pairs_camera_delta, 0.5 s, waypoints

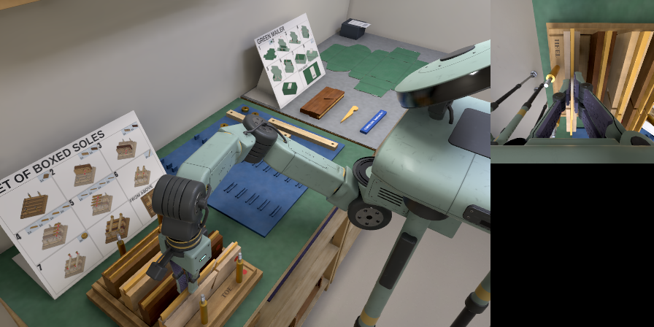R -114 244 766, -3 77 64, -81 -39 43, 4. Base. Camera 831, 3 -77 -64

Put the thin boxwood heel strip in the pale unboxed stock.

position x=+1 y=+9 z=+6 rotation rx=+0.0 ry=+0.4 rz=+0.3 grip=-4
